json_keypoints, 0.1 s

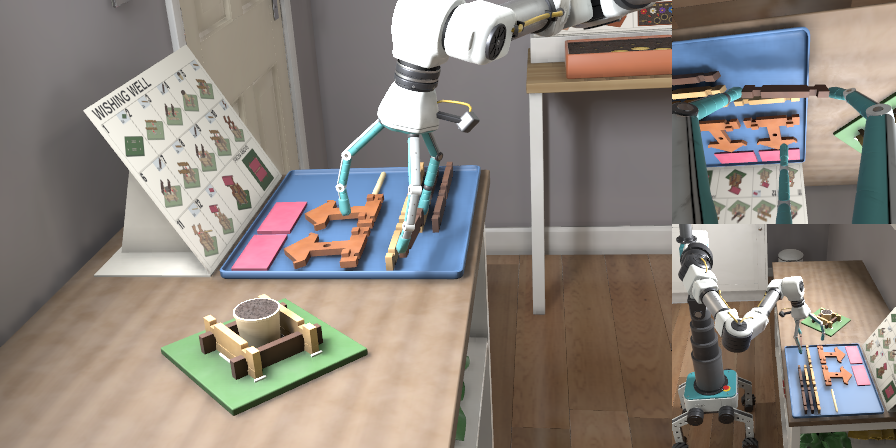R 511 -265 875, 26 -3 -97, 58 81 13, 129, tips 0 -74 199, 65 40 199, -53 31 201. Base. Camera 315 948 1383, 20 -90 -38, -98 -18 -10
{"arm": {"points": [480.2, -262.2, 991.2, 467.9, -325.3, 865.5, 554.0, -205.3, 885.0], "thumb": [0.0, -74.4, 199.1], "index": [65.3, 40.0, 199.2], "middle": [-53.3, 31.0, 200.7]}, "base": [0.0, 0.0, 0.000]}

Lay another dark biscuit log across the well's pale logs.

{"arm": {"points": [512.8, -197.9, 1007.0, 496.9, -253.6, 882.5, 589.4, -159.1, 899.8], "thumb": [0.0, -64.2, 200.2], "index": [54.0, 26.7, 200.7], "middle": [-53.0, 30.9, 200.7]}, "base": [0.0, -0.1, 0.000]}
